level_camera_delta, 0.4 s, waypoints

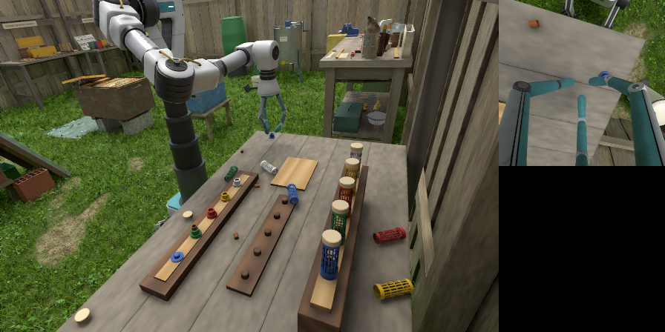R 46 445 1029, 0 100 0, 64 0 76, 29, tips 0 -21 199, 18 10 200, -18 10 200. Base. Camera 1303, -5 51 86, 100 9 0

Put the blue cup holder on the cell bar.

R519501550500496499499t500500500i500500499m500500500 B500499500
